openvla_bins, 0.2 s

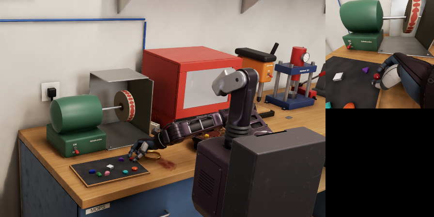R -117 188 1598, -65 76 -8, -48 -32 82, 15, tips 13 20 104, 13 59 105, 6 37 62, -9 34 55, -18 33 50. Base. Camera 733, 8 -94 -33

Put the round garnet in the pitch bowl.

128 128 128 128 128 128 42 128 130 128 128 126 128 128 128 128 128 128 128 128 128 128 128 128 128
